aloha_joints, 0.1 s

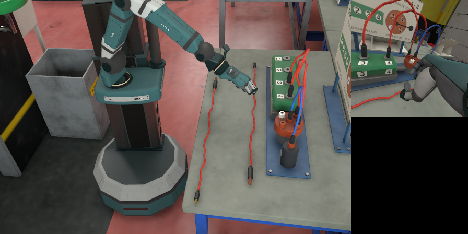R joints -66 17 108 3 32, 285 575 133, -16 41 -90, 75 64 16, 16, tips 17 25 106, 17 69 108, 6 44 74. Torso joints 472. Base. Camera 1417 420 1029, -74 -9 -67, -5 100 -8
[-1.148, 0.297, 1.885, 0.060, 0.552, 0.16, 0.017, 0.025, 0.106, 0.017, 0.069, 0.108, 0.006, 0.044, 0.074, 0.472, 0.000, 0.000, 0.000]

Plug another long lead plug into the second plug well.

[-1.210, 0.220, 1.989, 0.105, 0.445, 0.18, 0.017, 0.024, 0.106, 0.017, 0.069, 0.108, 0.006, 0.044, 0.074, 0.472, 0.000, 0.000, 0.000]
